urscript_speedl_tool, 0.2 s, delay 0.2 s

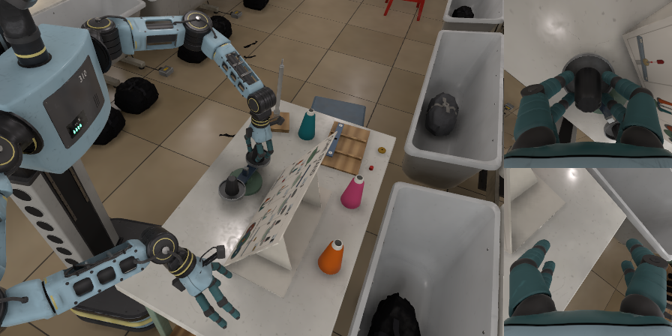R -38 811 318, 61 77 -18, 18 -36 -92, 106, tips 18 -61 131, 19 61 131, -19 61 131, -19 -61 131. L 50 863 850, 0 100 0, 48 0 -88, 38, tips 19 27 131, 19 -27 131, -19 -27 131, -19 27 131. Base. Camera 942, 2 74 67, 100 -3 0

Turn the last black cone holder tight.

speedl(in_tool([0.000, 0.000, 0.000, 0.00, 0.00, 0.00]), a=5) # right
rq_move(14) # right
set_thumb([0.000, 0.000, 0.000]) # right
set_index([0.000, 0.000, 0.000]) # right
set_middle([0.000, 0.000, 0.000]) # right
set_ring([0.000, 0.000, 0.000]) # right
speedl(in_tool([0.000, 0.000, 0.000, 0.00, 0.00, 0.00]), a=5) # left
rq_move(193) # left
set_thumb([0.000, -0.012, 0.000]) # left
set_index([0.000, 0.012, 0.000]) # left
set_middle([0.000, 0.012, 0.000]) # left
set_ring([0.000, -0.013, 0.000]) # left
set_base([0.000, 0.000, 0.00])
